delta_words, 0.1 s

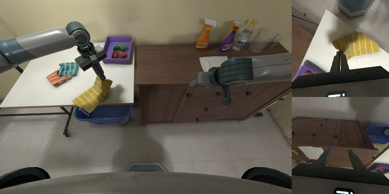R 263 492 398, 1 86 50, -100 -1 4, 70. L -240 531 486, 7 100 6, -72 9 -69, 4. Base. Head 0 56. Camera 1444, 0 83 56, 100 0 0

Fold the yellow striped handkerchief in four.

R right 0 L right 22 down 16 away 22 tipnear 7 ccw 2 tipleft 7 open 2 B500500500 E501499
